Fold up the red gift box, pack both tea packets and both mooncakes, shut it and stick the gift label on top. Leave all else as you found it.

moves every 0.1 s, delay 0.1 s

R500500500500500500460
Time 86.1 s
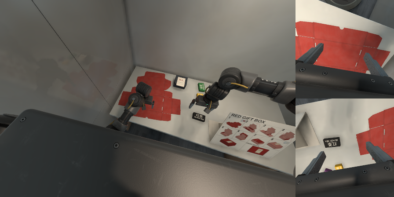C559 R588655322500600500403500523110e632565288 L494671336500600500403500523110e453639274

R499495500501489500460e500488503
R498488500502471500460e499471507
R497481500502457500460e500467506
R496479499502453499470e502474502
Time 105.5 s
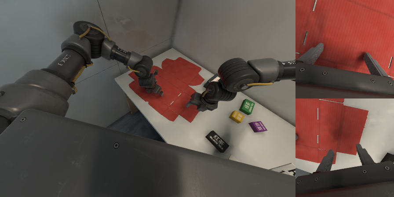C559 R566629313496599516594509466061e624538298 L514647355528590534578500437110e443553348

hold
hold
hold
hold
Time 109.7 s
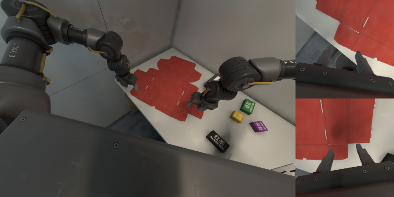C559 R566628313496599516594509466061e624537297 L474628346513599510594491466060e409536343

hold
hold
R487508499500504499500 L506508504500504500500
R475515498500508499500 L512516507500508500500
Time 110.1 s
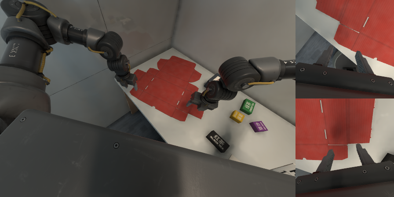C559 R566628313496599516594509466061e624537298 L474629347513599510594491466060e409536343

R468520497500510500500 L516522510500510500500
R469520498500510500500e462514524 L515522510500510500500
R472523497500509500500e463516522 L514523507500509500500
R477524497500507500500 L511523504501507500500
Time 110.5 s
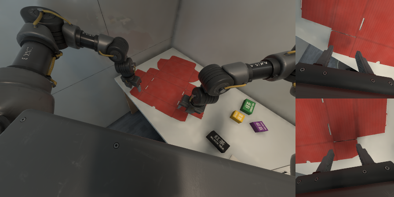C559 R554636312499599516588508454061e611542307 L480637350514599507588491453060e414542344

R486520498500504500500 L506520503501504500500
R495517499 L502516501
R500511500 L501509500
R500509499 L500508499
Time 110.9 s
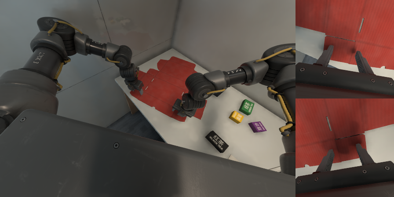C559 R549646312500599516586508449061e602551311 L482646351514599507586491449060e418549346

R500508500 L500508499
R501507501 L500508499
R505505503500497500500 L501505495500496500500
R510505507500493501500 L501505490499493500500
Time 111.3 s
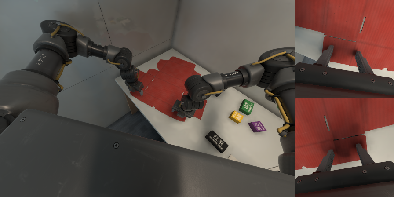C559 R549648312500599516586508449060e602554312 L482648352514599508586492449060e418551346

R514505510501491501500 L502505486499491499500
R516505511501491501500 L503505484499491499500
R516505510501491500500 L503505483498491499500
R515505511501491500500 L503505484498491499500
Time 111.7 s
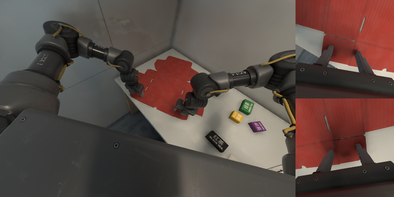C559 R553648315498599515591508459060e608554309 L483648347513599511591493459061e420552347

R511505508501493501500 L502505490498494499500
R506503505 L501503494
R504495502 L499495498
R505487500 L497487500
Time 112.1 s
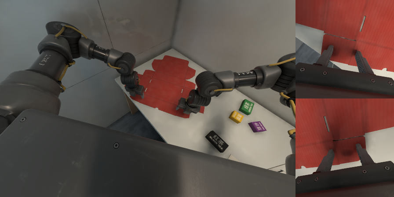C559 R556648317497599515594508466060e613553306 L483648344512599511593492465060e421553347

R510484497501500500500 L490484503
R517486493 L483486505
R522490491 L478490507
R522493492 L479493508
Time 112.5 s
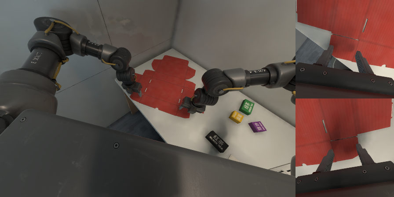C559 R561643315497599516594508466061e617549303 L478643345513599510594491466060e416549346

R514497495 L486497506
R506499498
L499500500
hold
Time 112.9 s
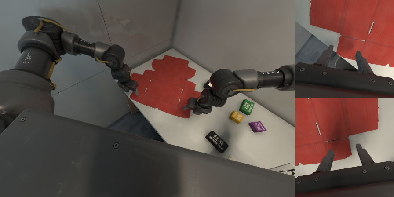C559 R566641313497599516594509466061e623548299 L474642347513599510594491466060e409548343

hold
hold
hold
R500500499 L501500500
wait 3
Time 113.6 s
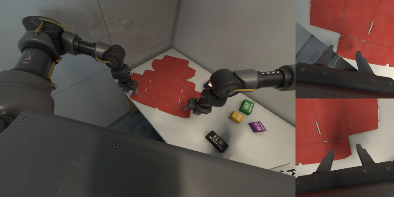C559 R566641313497599516594508466061e623548299 L474641347513599510594491466060e409548344

R498508499500501500500 L500508502500501500500
R497515498500502500500 L499515504
R497516497 L499516504500502500500
R498511499500501500500 L499511503
R498508499 L501508501
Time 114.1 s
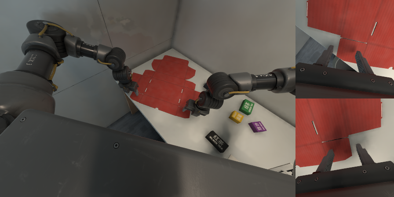C559 R565646312497599516593508464061e622552300 L474646348513599510593491464060e410551343

R498507500 L502506500
R498506501 L502506499
R498506501 L501506499
L501504499
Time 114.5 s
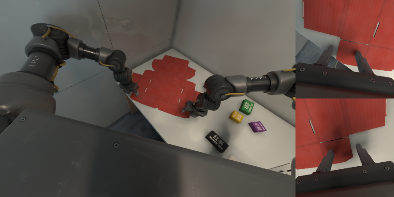C559 R565648312497599516593508464061e621554300 L474648348513599510593491464060e410553344

hold
hold
R491503504 L508503496
R484501506 L515502494
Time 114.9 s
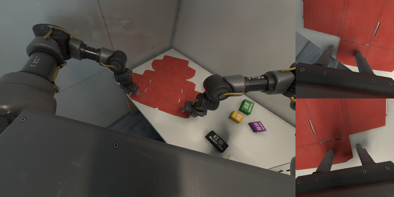C559 R564649313498599516593507464061e620554301 L474649348513599511593492464060e411553344

R484498507 L515499494
R493495504 L509496497
R495490503 L507491497
R494486501 L507486497
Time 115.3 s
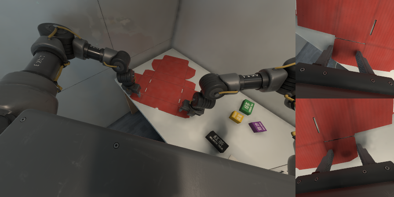C559 R561648313499599515593506464063e617554303 L477649347511599510593493464062e415553345

R492485502 L508484497
R493486503 L508485497
R498491502502501504500 L503492499498500496500
R503500499503501506500 L497501501497500494500
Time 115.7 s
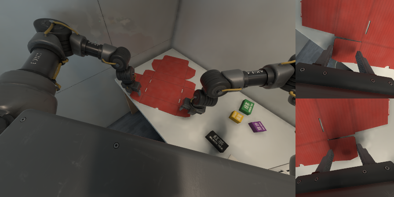C559 R561643314499599515593506464063e616550304 L478643347511599511593493464062e415549345

R506512497503500509500 L494512503496500492500
R505519497503500508500 L495518502497500491500
R500515500501500502500 L501514499498500494500
R494508503498500495500e478498517 L507505497499500497500e501502500
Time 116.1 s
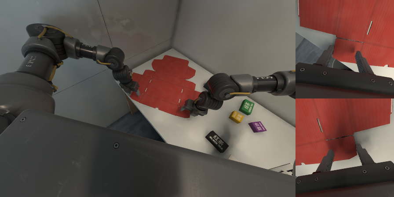C559 R562646313490598518592516464061e625555297 L476646347520598506592483464060e406554342

R493502503498500494500e476493519 L508494497e507494503
L508487497
L511482496
L514479495
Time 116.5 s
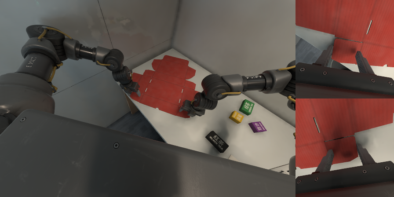C559 R562649313497599516593509463063e619554302 L478646346522597506592482465062e407553342

L518478493
L522477491499501497497
L528479488
L529482488498500496490
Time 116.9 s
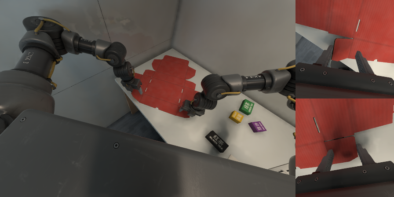C559 R561649314497599516593509463062e618554302 L481638345521598506592482464061e411547344

L530486488498500494500
L526492489497500493492
L514493494497500493500
L505495499497500493493e487502497
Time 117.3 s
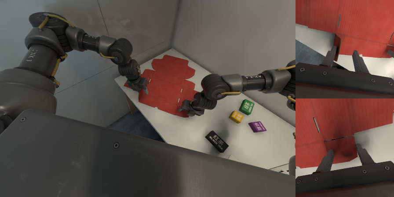C559 R560648314495598517593510464061e618555302 L494631340528596504590475465043e417546346

L514508495497500492500e495512499
L530525488497500492500
L532534486497500493500
L523531492498500495500
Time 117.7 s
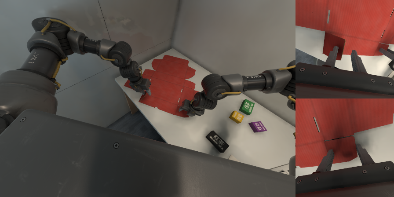C559 R561648314495598517593511464061e619554302 L499632339537593500587465466036e417551346

L511525495
L504517497500500498500
L501511499
R499500500 L501510499
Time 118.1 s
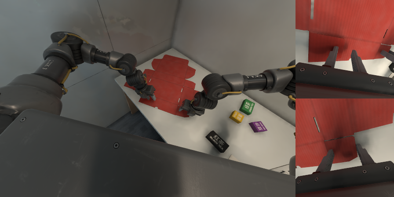C559 R560647314495598517593510464061e619554302 L507644335542591498585460466036e420560345

R497497502501500505500
R495494503503500508500
R495490504503500507500
R493488504
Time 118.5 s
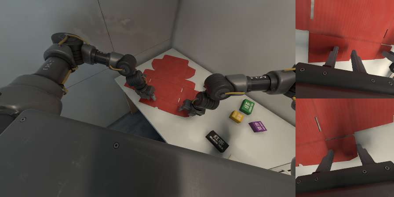C559 R560646314491598518592515464062e622554300 L507644336542591499585460466035e420561346

R491485505
R488482506
R483479508
R478477510501499503497
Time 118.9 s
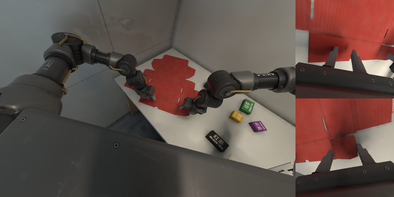C559 R559642315490598519592517464063e622550301 L507644336542591499585460466035e420561346

R472479513501499504500
R471482513501500504490
R471487513502500506500
R474492511503500507492e492499505
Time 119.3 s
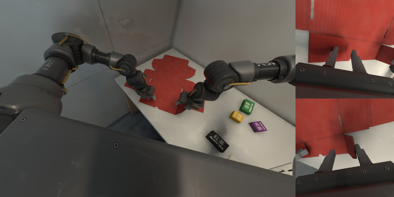C559 R549632319487597520591520464051e616544305 L507644336542591499585460466035e421561346

R487493506503500508500e506501497
R501492501503500507500
R507494499
hold
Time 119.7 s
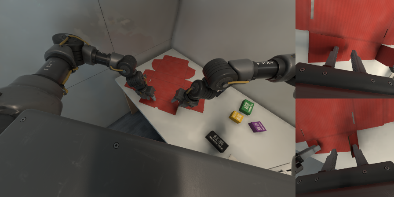C559 R543629321478594524589530465043e617545304 L507645336542591498585460466035e421561346

hold
hold
hold
hold
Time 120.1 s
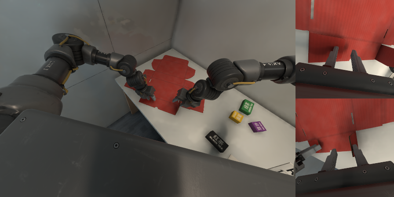C559 R544629321476594525588531465043e619545303 L507645336542591499585460466035e421561346

R502501502
hold
hold
hold
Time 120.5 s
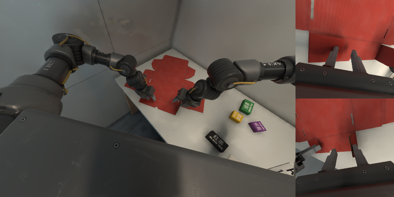C559 R544629321476594525588531466043e619545303 L507645336542591499585460466035e420561346

R491508505500500502493
R482515509501500503500
R476519511501500504500
R476520510502500504500
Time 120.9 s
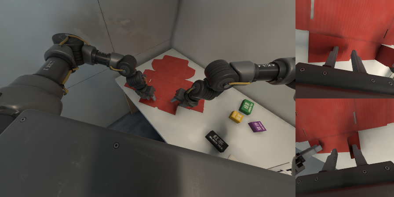C559 R542630322475594525588533466041e617548304 L507645336542591499585460466035e420561346

R479525509502500505500
R484529507502500505500
R490526505
R495518503
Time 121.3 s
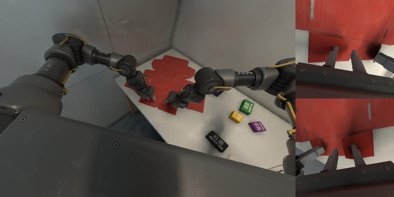C559 R532641326469591527586539467036e613560306 L507645336542591499585460466035e421561346

R498510502
R499506501 L501508499
R500501501500500501500 L500503499
R501496501e502493500 L499497500
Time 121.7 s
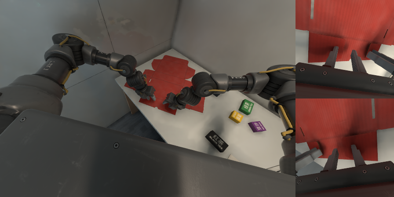C559 R531645326468591528585540467036e612564306 L507645336542591499585460466035e420561346

R505485499499500499500 L495487501500500501500
R510475497499500497506 L490477503501500503506
R516473493499500496500 L484473506502500504500
R521476491499500496500 L481476508501500504500
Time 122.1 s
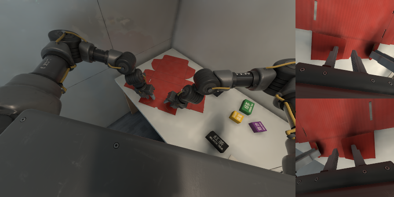C559 R532641325469591527586539466036e612557305 L506641335541591499586461466036e419557345

R523479490498500496500 L479479509501500504500
R521481492498500496508 L480481509501500504508
R510492496498500495500 L488491504502500505500
R501502500498500494505 L497501500503500506506
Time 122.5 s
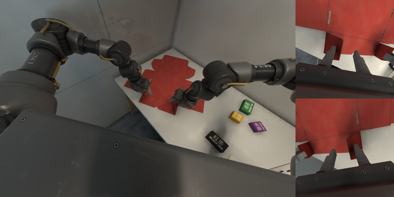C559 R541631322475593525588533466050e617547303 L497631339536593501588467466050e414548345

R504506498497500494500 L496504501503500506500
R515501498498500495500 L490501508502500505500
R521493513499500497500 L497493523e501488500
R521487532501500498505 L508488537502499501504e509486501
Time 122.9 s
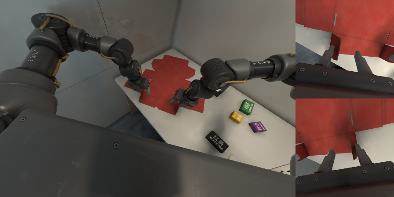C559 R543631321481596522590526465055e614545305 L495631340529596504590474465056e417546345

R524491544505501496500 L515490549506499499500
R528498548509502494500e504494497 L513498554511498498500
R531503547512503492500 L510503555514498498500
R531505546513503491500 L508506554516497497500
